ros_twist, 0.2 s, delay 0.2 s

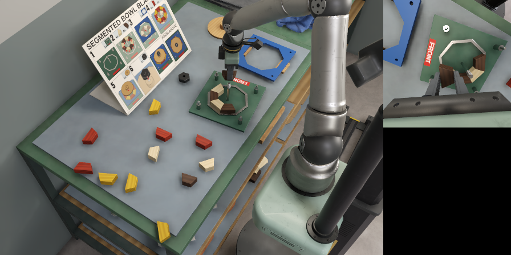R 448 -208 113, -1 0 -100, -50 86 1, 29. Camera -18 739 1162, 34 -50 -80, -84 -55 -1

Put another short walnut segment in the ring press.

twist: {linear: {x: -0.003, y: -0.001, z: -0.013}, angular: {x: 0.00, y: 0.00, z: 0.00}}
gripper: {position: 0.018}
